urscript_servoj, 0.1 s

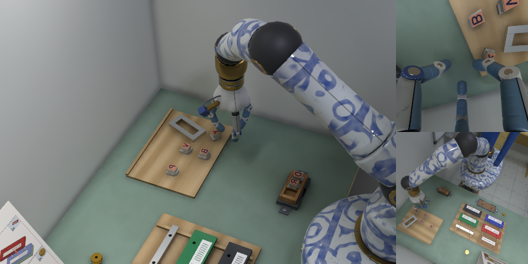R joints 4 51 -35 92 37 50 1, 507 -237 74, -1 2 -100, 57 -82 -2, 39, tips 0 -28 147, 24 14 147, -24 14 147. Torso joints 550. Base. Camera 48 851 1247, 32 -63 -71, -91 -41 -5
servoj([0.0785, 0.8968, -0.6105, 1.6034, 0.6440, 0.8743, 0.0145])
rq_move(185)
set_thumb([0.000, -0.028, 0.147])
set_index([0.024, 0.014, 0.147])
set_middle([-0.024, 0.014, 0.147])
set_torso([0.550])
set_base([0.000, 0.000, 0.0000])

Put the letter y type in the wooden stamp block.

servoj([0.1414, 0.9915, -0.5621, 1.3992, 0.6051, 0.9367, -0.0694])
rq_move(184)
